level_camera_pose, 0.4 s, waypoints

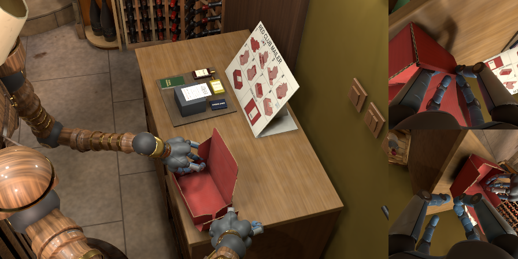R 117 1385 748, 9 74 67, -2 -67 75, 16, tips 0 -23 176, 13 0 175, 0 13 175, -74 0 179. L 10 1460 1059, 65 71 25, -51 17 84, 21, tips 0 20 178, 22 0 179, 0 -21 179, -19 3 178. Base. Camera 2329, 0 77 64, 100 0 0
R529846437509574567498433575016t500500500i500500500m500500500r500500500 L502865515565571525449517584021t500500500i500500500m500500500r500500500 B500500500

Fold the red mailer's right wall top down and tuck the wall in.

R529857440514560579495421561023t500501502i507500503m500507504r510500500 L502867514564573524449517584005t500488494i482509490r519498490
